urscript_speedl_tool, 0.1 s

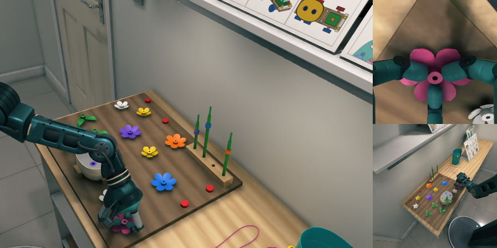R -112 812 599, 0 100 0, -73 0 69, 19, tips 0 -18 136, 15 9 136, -15 9 136. Base. Camera 1634, 4 61 80, 100 -7 0

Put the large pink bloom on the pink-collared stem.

speedl(in_tool([0.000, 0.000, 0.000, 0.00, 0.00, 0.00]), a=5)
rq_move(221)
set_thumb([0.000, 0.015, 0.000])
set_index([-0.010, -0.004, 0.003])
set_middle([0.004, -0.012, 0.004])
set_base([0.000, 0.000, 0.00])
